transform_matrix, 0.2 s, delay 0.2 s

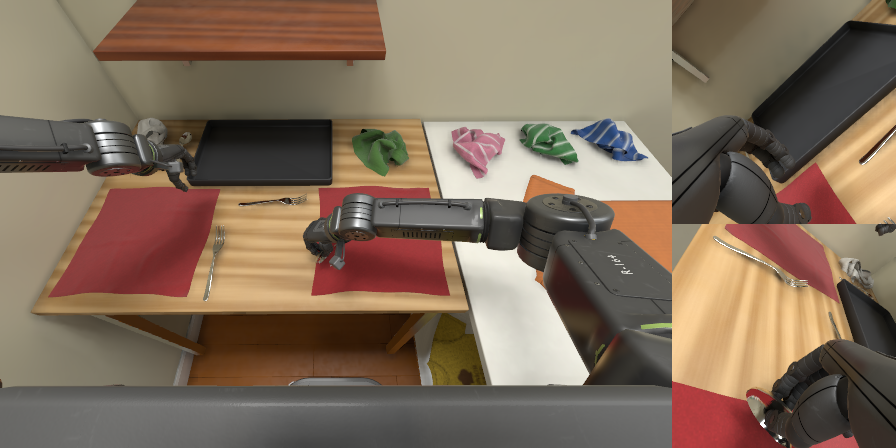R 433 35 897, -5 -9 -100, 48 87 -10, 0, tips 14 31 103, 20 44 104, 5 42 104, -8 36 47, -18 35 43. L 549 329 1022, 0 0 -100, -100 0 0, 32, tips 12 -17 104, 20 -62 106, 5 -62 105, -8 -34 56, -18 -33 50. Base. Head 0 57. Camera 124 1 1503, 54 0 -84, 0 -100 0
right matrix: -0.877 0.478 -0.052 0.433 0.481 0.873 -0.085 0.035 0.004 -0.100 -0.995 0.897; gripper: 0.000; thumb: 0.014 0.031 0.103; index: 0.020 0.044 0.104; middle: 0.005 0.042 0.104; ring: -0.008 0.036 0.047; little: -0.018 0.035 0.043
left matrix: 0.000 -1.000 -0.002 0.549 -1.000 0.000 -0.002 0.329 0.002 0.002 -1.000 1.022; gripper: 0.032; thumb: 0.012 -0.017 0.104; index: 0.020 -0.062 0.106; middle: 0.005 -0.062 0.105; ring: -0.008 -0.034 0.056; little: -0.018 -0.033 0.050
base: 0.000 0.000 0.000
head: -0.001 0.999

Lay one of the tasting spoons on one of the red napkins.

right matrix: -0.681 0.719 -0.136 0.440 0.732 0.671 -0.121 0.009 0.004 -0.182 -0.983 0.897; thumb: 0.013 0.040 0.101; index: 0.019 0.041 0.102; middle: 0.005 0.037 0.102; little: -0.018 0.034 0.043
left matrix: 0.000 -1.000 0.000 0.549 -1.000 0.000 -0.001 0.329 0.001 0.000 -1.000 1.022; thumb: 0.012 -0.017 0.105; middle: 0.006 -0.062 0.105
